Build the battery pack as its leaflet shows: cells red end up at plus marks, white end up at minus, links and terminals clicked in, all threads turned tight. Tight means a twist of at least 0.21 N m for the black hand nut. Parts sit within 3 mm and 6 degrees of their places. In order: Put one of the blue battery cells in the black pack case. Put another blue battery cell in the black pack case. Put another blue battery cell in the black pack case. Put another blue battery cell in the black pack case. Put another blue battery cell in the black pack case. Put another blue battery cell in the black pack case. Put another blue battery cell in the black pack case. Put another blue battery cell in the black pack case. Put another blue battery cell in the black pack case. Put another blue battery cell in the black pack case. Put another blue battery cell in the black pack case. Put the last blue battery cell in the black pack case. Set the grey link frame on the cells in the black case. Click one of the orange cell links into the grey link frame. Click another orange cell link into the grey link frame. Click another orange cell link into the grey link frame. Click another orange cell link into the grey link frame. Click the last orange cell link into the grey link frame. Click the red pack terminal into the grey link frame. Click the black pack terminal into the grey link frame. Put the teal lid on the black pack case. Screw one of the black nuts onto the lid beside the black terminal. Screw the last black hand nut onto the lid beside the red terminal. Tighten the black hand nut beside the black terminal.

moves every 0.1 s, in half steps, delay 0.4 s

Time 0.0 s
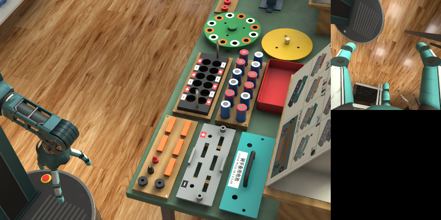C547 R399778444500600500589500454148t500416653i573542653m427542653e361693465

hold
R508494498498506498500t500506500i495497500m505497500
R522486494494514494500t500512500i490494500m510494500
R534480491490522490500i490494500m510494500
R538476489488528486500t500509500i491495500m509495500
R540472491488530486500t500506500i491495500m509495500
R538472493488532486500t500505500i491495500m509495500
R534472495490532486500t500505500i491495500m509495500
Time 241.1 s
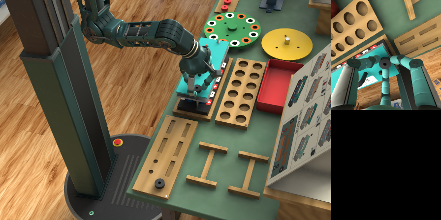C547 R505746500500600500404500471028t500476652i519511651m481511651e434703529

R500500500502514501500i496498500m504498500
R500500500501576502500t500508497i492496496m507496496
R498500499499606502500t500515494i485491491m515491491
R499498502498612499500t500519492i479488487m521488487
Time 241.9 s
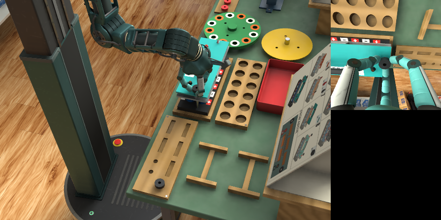C547 R505747499499600501415499447023t500478652i516509651m484509651e436703528

R504498499498488499500t500498500i501501500m499501500
R502498499498430499500t500498500i502501500m499501500
R502498499500400500500t500497500i501501500m498501500
R502500499501390498500
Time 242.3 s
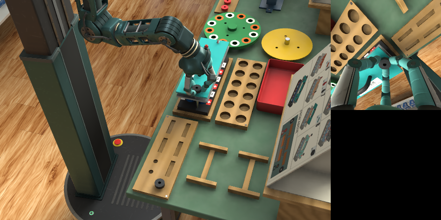C547 R504747500499600501400499509023t500478652i515509651m484509651e430703531

R501500498501388498500
R500500500502390501500t500501501i500500501
R500500500502412501500t500504501i498499501m503498501
R500500500502442501500
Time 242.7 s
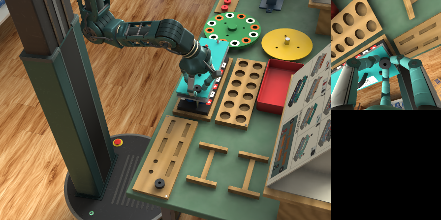C547 R505746500499600500404499473029t500475652i518510652m481511652e433703529

R500500500501470502500t500506500m504498500
Rt500503499i497498499
Rt500508496i490494494m510494494
Rt500513493i483490490m517490490
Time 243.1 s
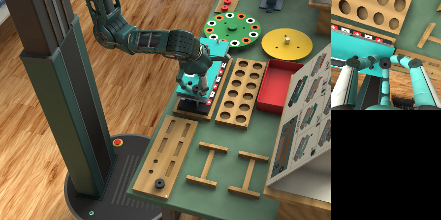C547 R505746500501600500450501413029t500475653i518511652m480511652e444703522

R500500500500504500500t500510495i486492492m514492492
R500498500498538499500t500511495i485492492m514492492
R498498499498582499500m515492492
R498498501500606500500
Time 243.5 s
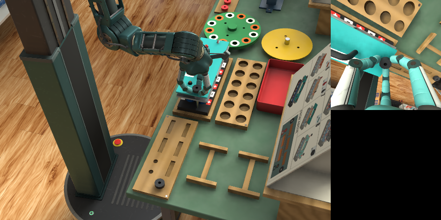C547 R505747500500600501462501408025t500478653i517510653m482510653e446703521

R500498500500610500500t500513494i483491491m517491491
R500498500500610500500t500515493i481489489m519490489
R500498500498610499500t500513494i483490490m517491490
R500498500498588499500t500505498i493496497m507496497
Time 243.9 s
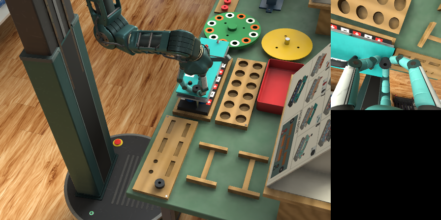C547 R505747500500600500429500430023t500478652i516509652m483510652e439703526

R501498498499554498500t500499500i501500500m499500500
R501498498501494498500t500499500i501501500
R500498500500434500500t500498500i502501500m499501500
R500500500500400500500t500498500i502501500m499501500
